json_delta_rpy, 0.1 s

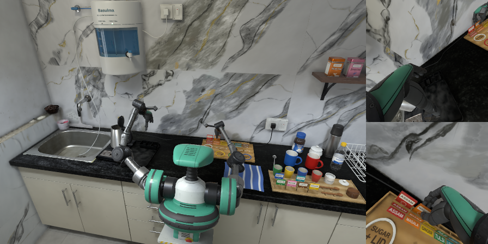R 824 -105 76, 17 0 -99, 99 1 17, 15, tips 15 32 125, 24 62 126, 6 63 125, -10 41 63, -21 38 57. L 491 365 308, 0 0 -100, -100 0 0, 96, tips 15 12 123, 21 -106 124, 4 -106 125, -13 -107 122, -28 -104 102. Base. Camera -797 -144 1010, 88 18 -45, 20 -98 -1

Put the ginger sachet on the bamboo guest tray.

{"right": {"position": {"x": 0.2, "y": 0.0, "z": 5.2}, "grip": 0.15}}
